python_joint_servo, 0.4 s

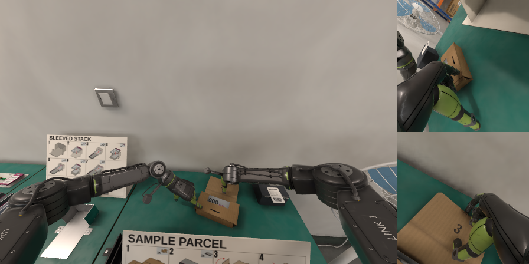R joints 84 25 -114 82 45 -56 95, 589 -124 13, 0 3 -100, 98 -22 -1, 39, tips 14 11 113, 15 85 115, 6 44 74, -10 41 66, -22 39 59. L joints 73 35 -94 85 116 -49 -80, 471 58 40, 15 -13 -98, 33 94 -8, 73, tips 15 12 123, 14 -109 122, 6 -43 74, -10 -40 66, -21 -39 60. Torso joints 427. Base. Camera 113 3 621, 86 2 -50, 2 -100 0
right.servo_j([1.460, 0.433, -1.991, 1.435, 0.793, -0.985, 1.654])
right.gripper.move(0.039)
right.move_thumb(0.014, 0.011, 0.113)
right.move_index(0.015, 0.085, 0.115)
right.move_middle(0.006, 0.044, 0.074)
right.move_ring(-0.010, 0.041, 0.066)
right.move_little(-0.022, 0.039, 0.059)
left.servo_j([1.272, 0.619, -1.634, 1.487, 2.018, -0.861, -1.389])
left.gripper.move(0.073)
left.move_thumb(0.015, 0.012, 0.123)
left.move_index(0.014, -0.109, 0.122)
left.move_middle(0.006, -0.043, 0.074)
left.move_ring(-0.010, -0.040, 0.066)
left.move_little(-0.021, -0.039, 0.060)
torso.move(0.427)
base.move(0.000, 0.000, 0.000)

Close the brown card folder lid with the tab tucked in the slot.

right.servo_j([1.463, 0.233, -1.915, 1.050, 1.228, -1.072, 1.213])
right.gripper.move(0.040)
right.move_thumb(0.014, 0.009, 0.116)
right.move_index(0.015, 0.085, 0.117)
right.move_ring(-0.010, 0.041, 0.067)
right.move_little(-0.021, 0.039, 0.059)
left.servo_j([1.278, 0.616, -1.662, 1.504, 1.978, -0.846, -1.350])
left.gripper.move(0.070)
left.move_index(0.017, -0.107, 0.122)
left.move_middle(0.006, -0.044, 0.074)
